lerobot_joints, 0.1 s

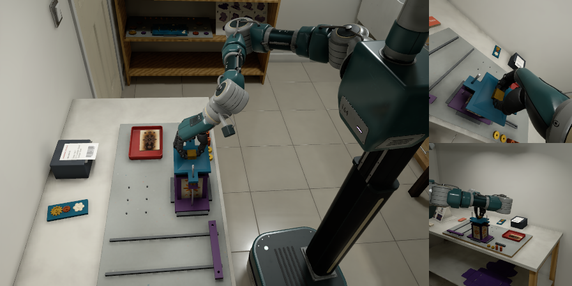R joints 71 47 -84 122 38 -84 82, 504 -96 202, -1 0 -100, 100 -9 -1, 21, tips 15 29 124, 24 64 125, 6 64 125, -10 43 56, -22 42 51. Torso joints 785. Base. Camera 609 552 916, -18 -68 -71, -98 20 6
{"j1.pos": 70.7, "j2.pos": 47.0, "j3.pos": -84.2, "j4.pos": 122.0, "j5.pos": 38.3, "j6.pos": -84.1, "j7.pos": 81.7, "grip.pos": 22, "thumb_x.pos": 14.9, "thumb_y.pos": 28.6, "thumb_z.pos": 124.0, "index_x.pos": 23.9, "index_y.pos": 64.4, "index_z.pos": 124.8, "middle_x.pos": 6.0, "middle_y.pos": 64.5, "middle_z.pos": 125.0, "ring_x.pos": -10.2, "ring_y.pos": 42.8, "ring_z.pos": 56.1, "little_x.pos": -21.8, "little_y.pos": 41.8, "little_z.pos": 50.7, "t1.pos": 785.1, "forward.pos": 0.0, "left.pos": 0.0, "turn_left.pos": 0.0}

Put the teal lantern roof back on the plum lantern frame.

{"j1.pos": 70.4, "j2.pos": 46.9, "j3.pos": -84.3, "j4.pos": 121.8, "j5.pos": 37.9, "j6.pos": -83.8, "j7.pos": 81.7, "grip.pos": 6, "thumb_x.pos": 14.9, "thumb_y.pos": 46.6, "thumb_z.pos": 118.0, "index_x.pos": 22.6, "index_y.pos": 55.6, "index_z.pos": 122.2, "middle_x.pos": 6.0, "middle_y.pos": 55.5, "middle_z.pos": 122.0, "ring_x.pos": -10.3, "ring_y.pos": 43.0, "ring_z.pos": 55.8, "little_x.pos": -21.4, "little_y.pos": 41.8, "little_z.pos": 50.7, "t1.pos": 785.0, "forward.pos": 0.0, "left.pos": 0.0, "turn_left.pos": 0.0}
